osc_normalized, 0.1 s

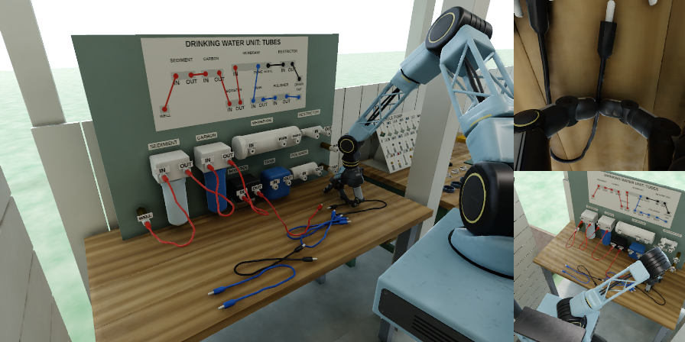R 598 -365 8, -2 -8 -100, 96 -28 0, 0, tips 0 -14 158, 30 125 157, 0 9 161, -30 125 156. Base. Camera 8 627 636, 71 -58 -39, -64 -76 -3

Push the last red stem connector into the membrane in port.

[-0.019, -0.081, -0.011, 0.000, 0.000, 0.000, 1.00, 0.000, 0.000, 0.000, 0.000, 0.000, 0.000, 0.000, 0.000, 0.000, 0.000, 0.000, 0.000, 0.000, 0.000, 0.000]
